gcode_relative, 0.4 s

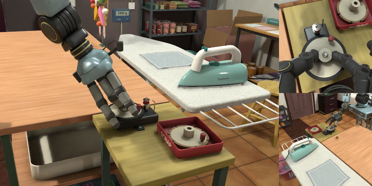R 629 157 75, 59 -14 -80, -17 -98 4, 24, tips 0 -25 175, 30 95 176, 0 22 178, -30 95 176. Camera 497 -562 432, 22 88 -41, 97 -23 4

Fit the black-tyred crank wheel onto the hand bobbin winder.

G91 G1 X0.1 Y0.2 Z13.2 A0.0 B0.0 C-0.5 S33.6
M100 (thumb) 0.0 -7.2 0.2
M100 (index) 0.0 5.3 -3.1
M100 (middle) 0.0 8.5 0.6
M100 (ring) 0.0 5.4 -3.2
